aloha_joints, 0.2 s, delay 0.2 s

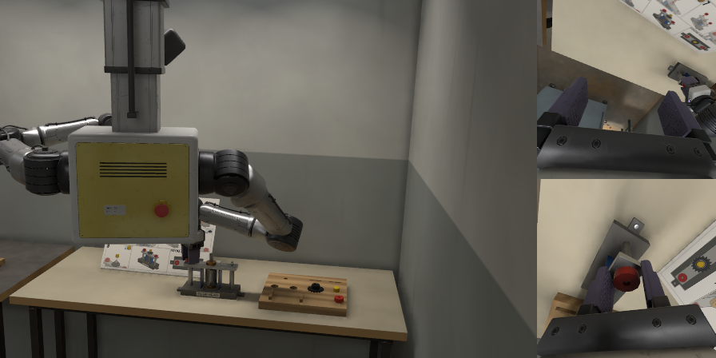R joints 40 35 -66 121 52 -102 136, 376 -124 120, 0 0 -100, 89 46 0, 38. L joints 92 38 -81 108 95 -100 71, 489 150 384, 0 0 -100, 0 -100 0, 94. Torso joints 483. Base. Camera -1367 -161 760, 97 -12 -20, -12 -99 3
[1.612, 0.665, -1.406, 1.886, 1.661, -1.741, 1.232, 1.00, 0.706, 0.612, -1.149, 2.117, 0.907, -1.782, 2.372, 0.40, 0.483, 0.000, 0.000, 0.000]

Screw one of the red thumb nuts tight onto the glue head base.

[1.612, 0.665, -1.406, 1.886, 1.662, -1.742, 1.232, 1.00, 0.842, 0.651, -1.308, 2.115, 0.984, -1.677, 1.544, 0.40, 0.483, 0.000, 0.000, 0.000]
